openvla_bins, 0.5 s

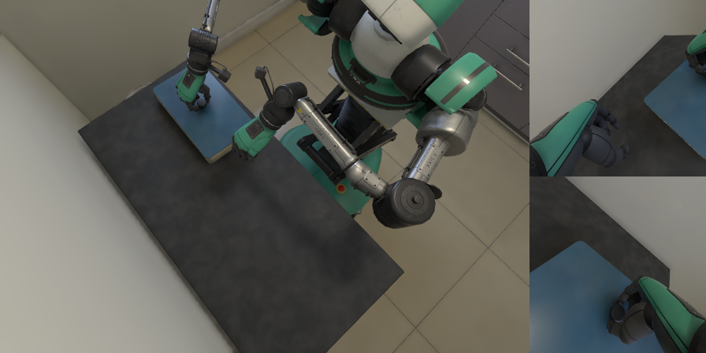R -199 -227 1003, 14 22 97, -74 67 -4, 11, tips 15 26 124, 16 60 123, 6 45 63, -10 43 56, -22 42 51. L -43 -75 860, -1 34 94, 86 -47 18, 17, tips 15 -24 124, 15 -69 126, 7 -43 74, -10 -40 66, -21 -39 59. Base. Camera 936, 1 -34 -94

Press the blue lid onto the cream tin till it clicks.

128 123 116 128 128 128 28 127 113 132 127 137 131 128 128 128 128 128 128 128 128 128 128 128 128 128 128 128 45 128 128 128 128 128 128 128 128 128 128 128 128 128 128 128 128 128 128
